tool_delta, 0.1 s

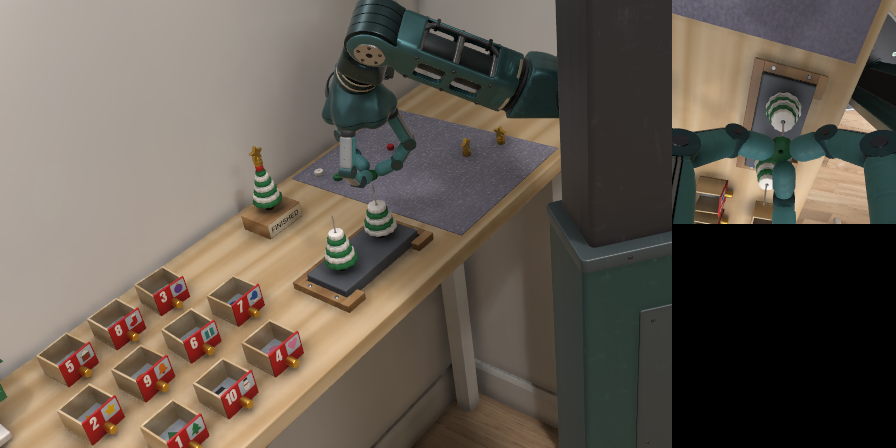R -58 618 1028, 0 100 0, 54 0 -84, 15, tips 0 -18 136, 13 7 137, -13 7 137. Base. Camera 1592, -10 55 83, 99 17 0

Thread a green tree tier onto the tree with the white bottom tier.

R501500502500500500485t500502499i496498498m504497497 B500500500
